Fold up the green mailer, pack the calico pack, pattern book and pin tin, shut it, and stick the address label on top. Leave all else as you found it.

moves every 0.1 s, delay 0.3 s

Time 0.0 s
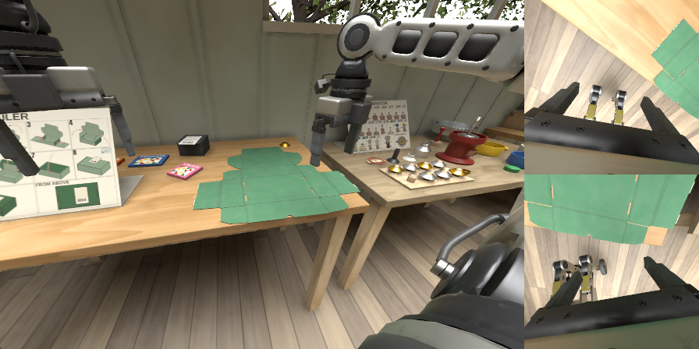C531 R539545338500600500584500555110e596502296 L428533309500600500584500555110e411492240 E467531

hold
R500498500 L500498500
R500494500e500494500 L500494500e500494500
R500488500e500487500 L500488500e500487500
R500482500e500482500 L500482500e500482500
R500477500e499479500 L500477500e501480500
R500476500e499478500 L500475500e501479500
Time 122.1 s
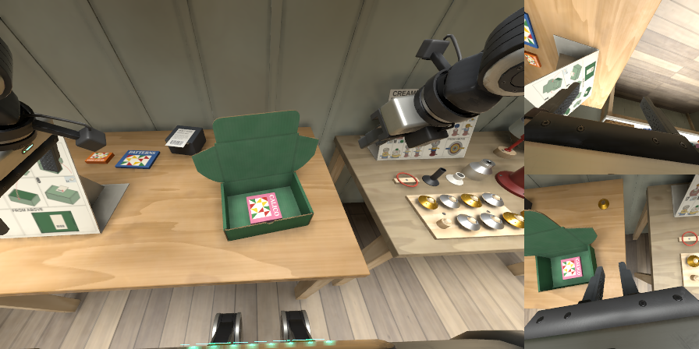C549 R555558320491587549597497522026e622525260 L404558286450587493514500401109e373510247 E498548

B506500483
B506500483
B506500484
B506500485
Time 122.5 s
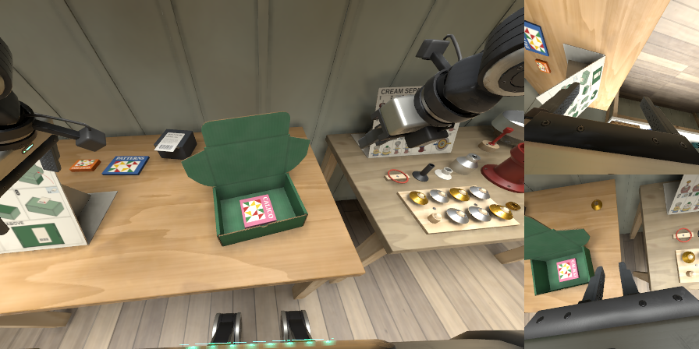C549 R555558320491587549597497522026e622525260 L404558286450587493514500401109e373510247 E498548

B505500486
B505500487
B504500489
B503500491
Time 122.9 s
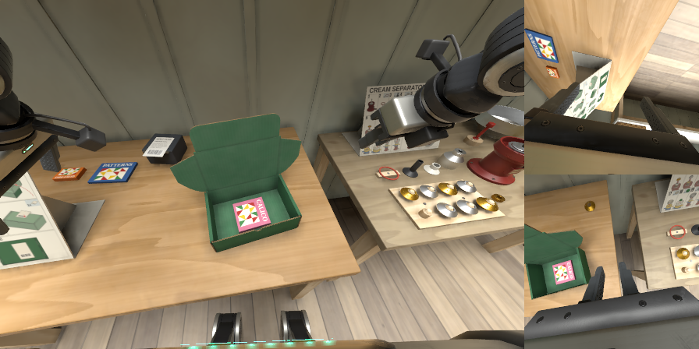C549 R555558320491587549597497522026e622525260 L404558286450587493514500401109e373510247 E498548

B503500493
B502500495
B501500497
hold
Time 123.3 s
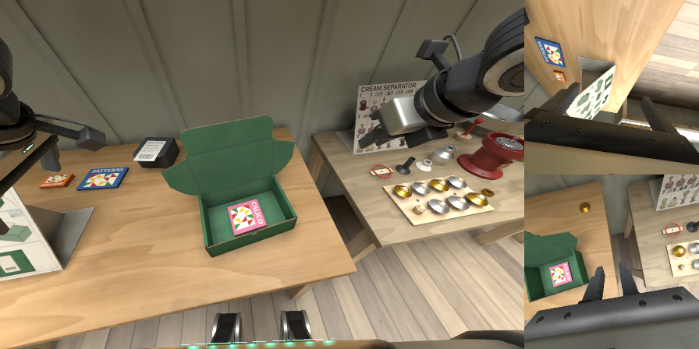C549 R555558320491587549597497522026e622525260 L404558286450587493514500401109e373510247 E498548

hold
hold
hold
hold
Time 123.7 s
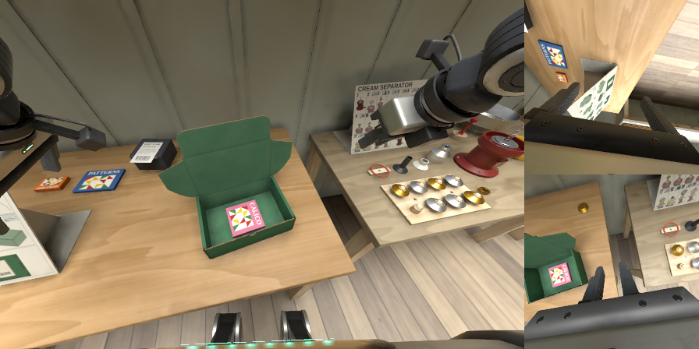C549 R555558320491587549597497522026e622525260 L404558286450587493514500401109e373510247 E498548

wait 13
B500500499
B500500490
B500500475
R501500500 B500500464
L501500501 B500500464
B500500477
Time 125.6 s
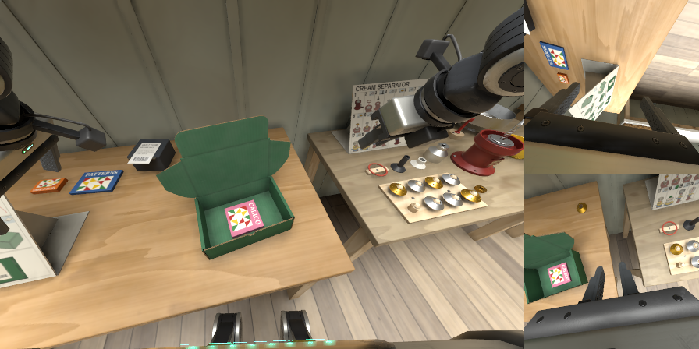C549 R555558320491587549597497522026e622525261 L404558286451587493514500401109e373510246 E498548

hold
R499500500 L499500499
hold
hold
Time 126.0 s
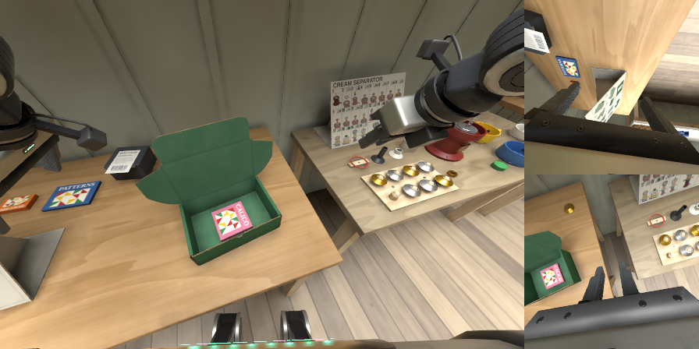C549 R555558320491587549597498522026e622525260 L404558287450587493514500401109e373510247 E498548

hold
R500501500 L500501500
R500505500e500505500 L500505500e500505500
R500512500e500512500 L500512500e500513500
R500519500e500519500 L500520500e500519500
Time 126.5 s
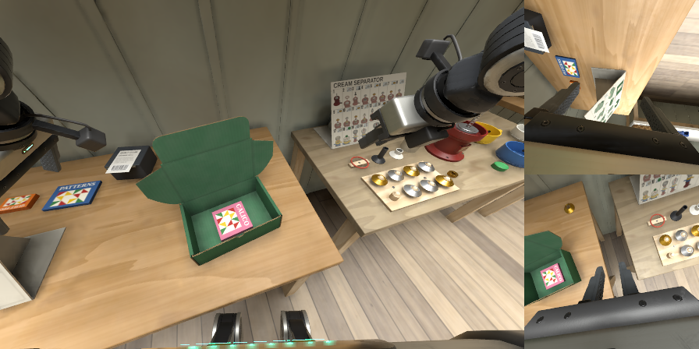C549 R555558320491587549597497522026e622525260 L404558286450587493514500401109e373510247 E498548

R500525500e500522499 L500525500e500522500
R500527500e500524499 L500527500e500524501
R500524500e500523500 L500524500e500523501
R500520500e500521500 L500520500e500520500
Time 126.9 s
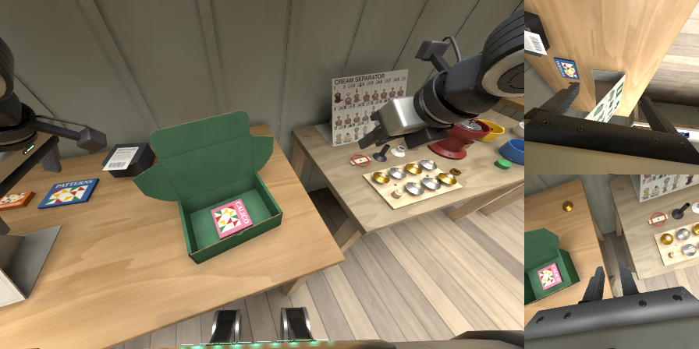C549 R555558320491587549597497522026e622525260 L404559286450587493514500401109e373510247 E498548

R500519500e500520500 L500519500e500519500
R500519500e500519500 L500519500e500519500
R500518500e500518500 L500518500e500519500
R500513500e500517501 L500513500e500517499
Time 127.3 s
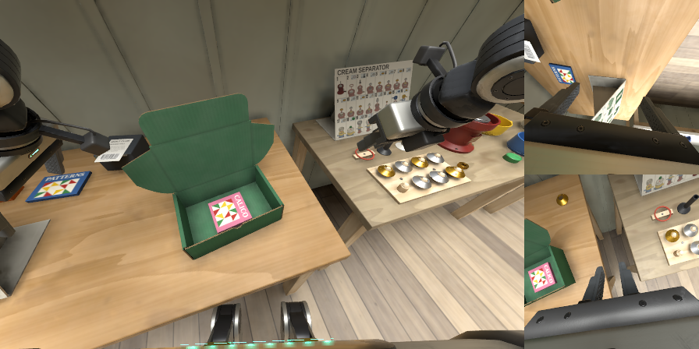C549 R555560320491587549597497522026e622526260 L404560286450587493514500401109e373510247 E498548

R500506500e499511501 L500506500e500510499
hold
hold
hold
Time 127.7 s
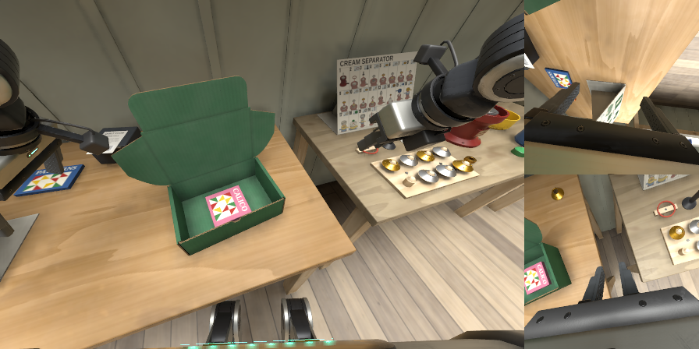C549 R555559320491587549597497522026e622526260 L404559286450587493514500401109e373510247 E498548

hold
E502500
E517495
E545486
E579474
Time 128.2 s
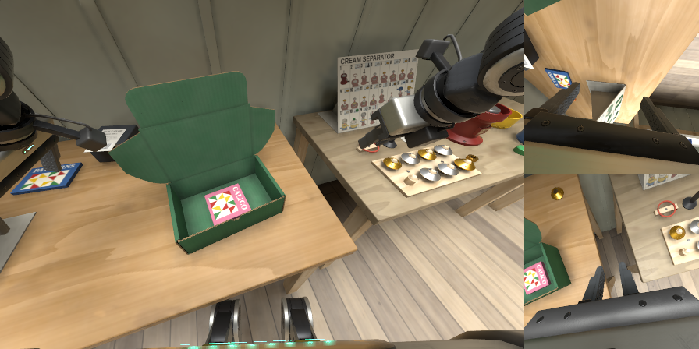C549 R555558320491587549597497522026e622526260 L404558286450587493514500401109e373510247 E498548

E610465
E630458
E637456
E630458
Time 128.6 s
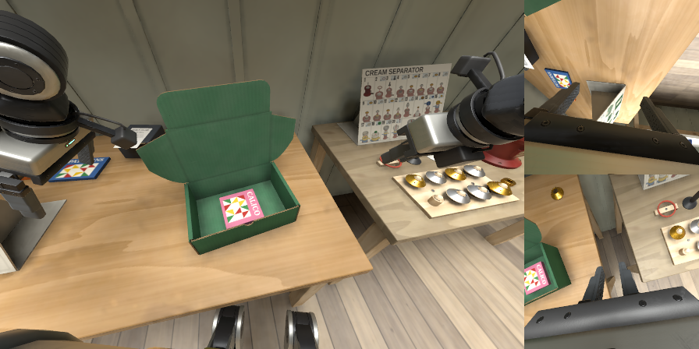C547 R565559313496587550599497512026e625526246 L411559296450587498503500400109e376511260 E504547

E609465
E577475
hold
hold
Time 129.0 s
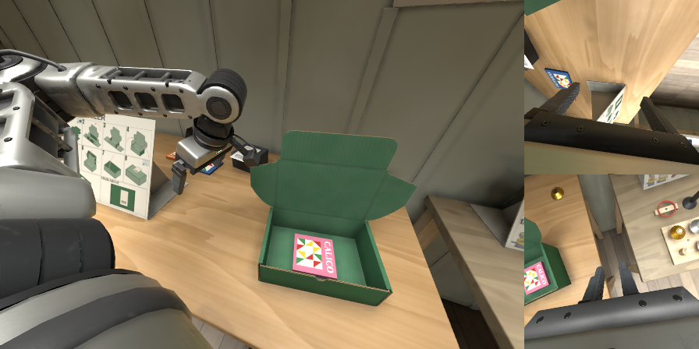C535 R603564256526587542587497452026e613531167 L468564332458587528444500417109e419516323 E540535

hold
hold
hold
hold
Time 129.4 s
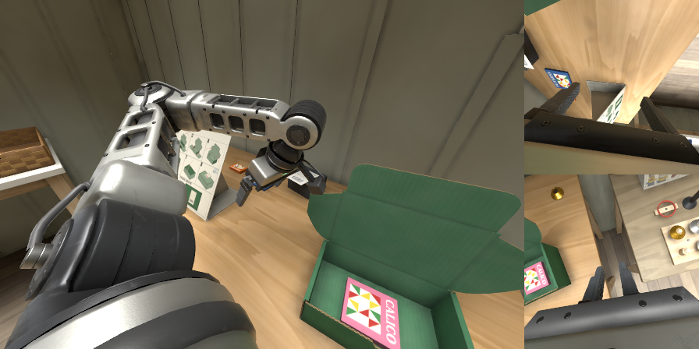C531 R608566227536587534572497431026e594534138 L497566335467587538425500434109e447518340 E555530

hold
L502508525
L504516549500499500500
L503520559500498500500
L504519558
L504518558500499500500
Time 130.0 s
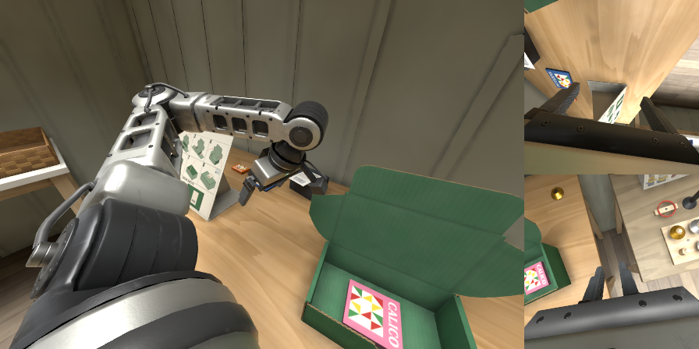C530 R608566227536587534571497430026e593534138 L498567339468587538424500435109e447519340 E555530

L504518558501499500500
L504517553501499500500
L503515546
L503513542501499500500e514504504
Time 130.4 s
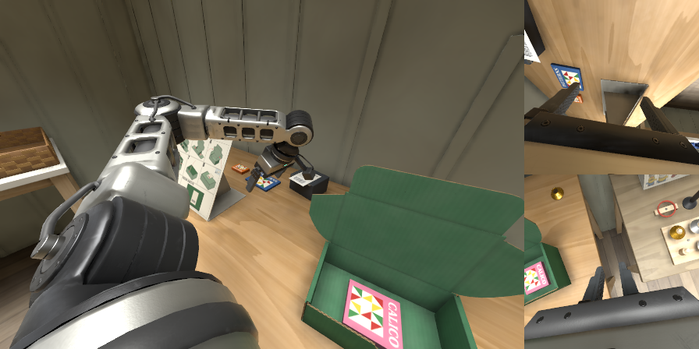C530 R608566227536587534571497430026e593534138 L499576364466587536426499433109e446524341 E555530

L503512540e517507505
L504513539e518505504
L504513539501500499500e521503504
L503512539e524503504
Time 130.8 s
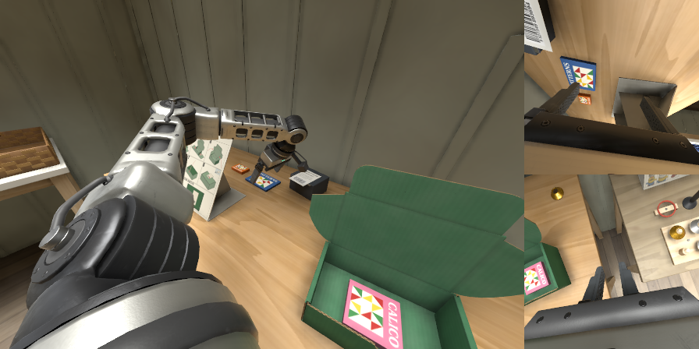C530 R608566227536587534571497430026e593534138 L501582385465587536427499431109e452525343 E555530

L503512539500499500500
L504513539
L504512536
L502507522501500499500
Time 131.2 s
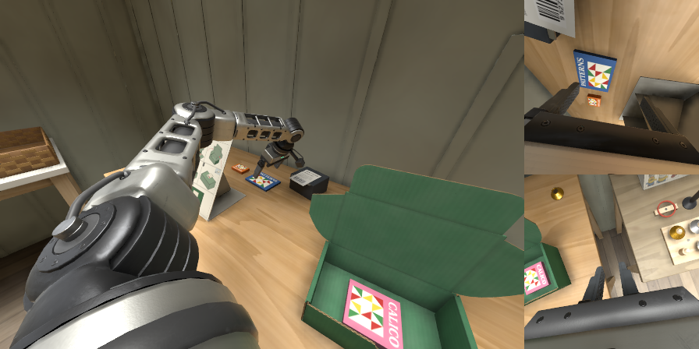C530 R608566227536587534571497430026e593534138 L502588402465587536428500431109e462526344 E555530

hold
hold
L501500500
L500503501
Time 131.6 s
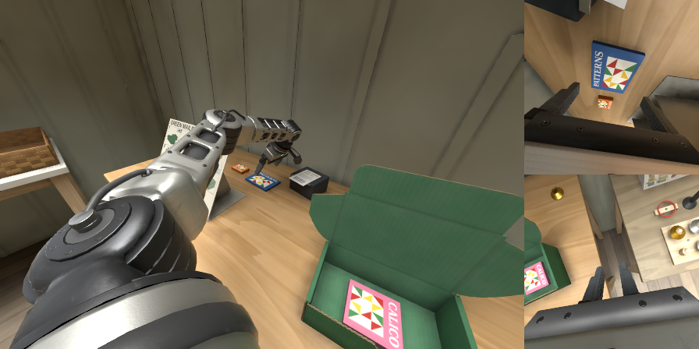C531 R608566227536587534571497430026e593534138 L503592416465587535429499430109e474530345 E555530

L499516502
L498530503
L497532503
L497527503
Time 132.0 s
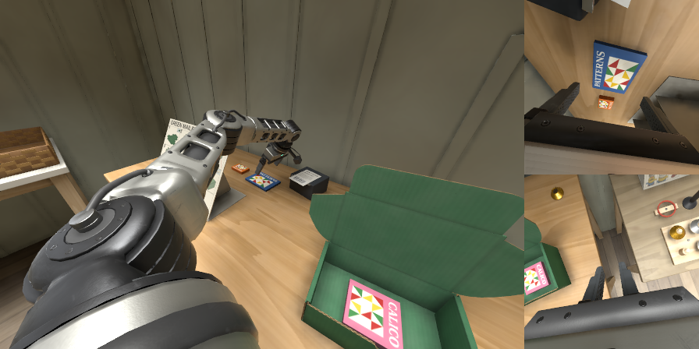C530 R608566227536587534571497430026e593534138 L503593416465587536429500430109e474531345 E555530

L498522502
L499519502
L500511501
L500504500
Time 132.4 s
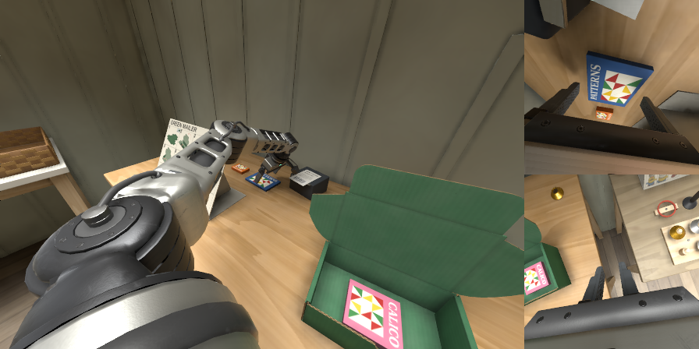C530 R608566227536587534571497430026e593534138 L502605418465587536429500430109e477537345 E555530

hold
hold
L499500500500500500492
hold
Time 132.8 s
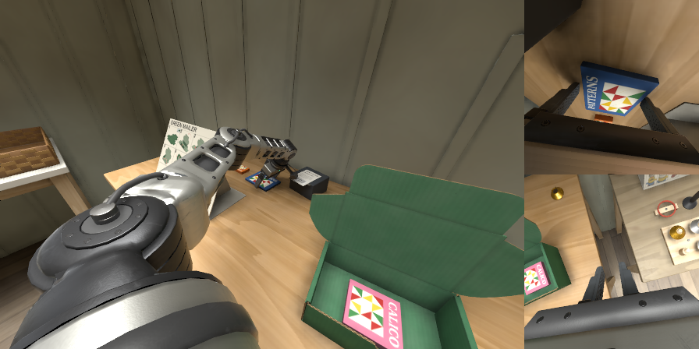C530 R608566227536587534571497430026e593534138 L502610418465587536429500430109e479540345 E555530

hold
hold
L500500500500500500491
hold
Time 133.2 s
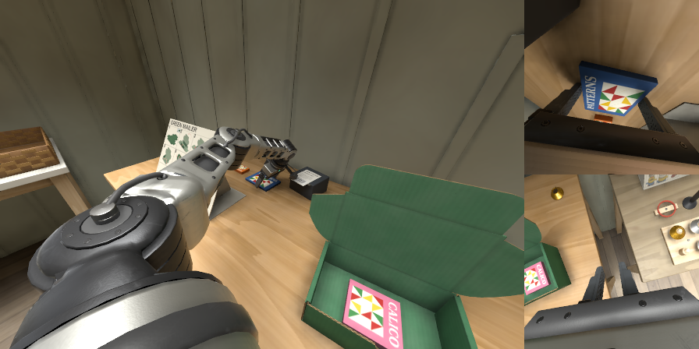C530 R608566227536587534571497430026e593534138 L502610418465587536429500430101e478540345 E555530

hold
hold
L502483499
Re500500501 L503467497500499500490e494480501
L504460496e493477500
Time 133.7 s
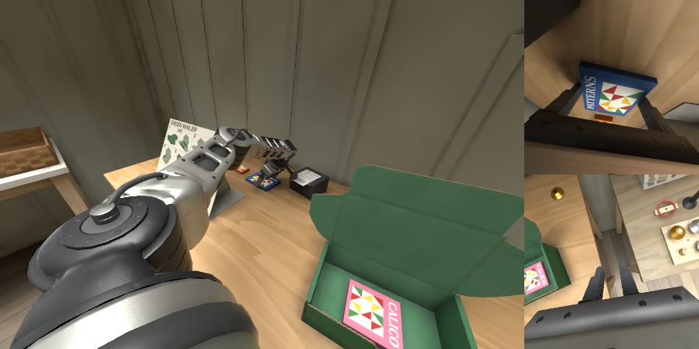C530 R608566227536587534571497430026e593534138 L502610418465587536429500430099e478540345 E555530

L504462492500497501500e494480499
L504464475500487501500e493481499
L504465457500476500500e491480498
L504468443500468500500e493482498
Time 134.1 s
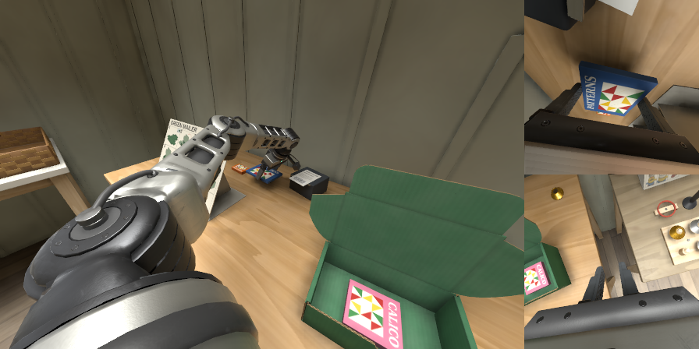C530 R608566227536587534571497430026e593534138 L503597417465587535429500429099e476534345 E555530

L505471436499463500500
L506473433499461500500
L506472432499461501500
L507472431499461501500e493484496
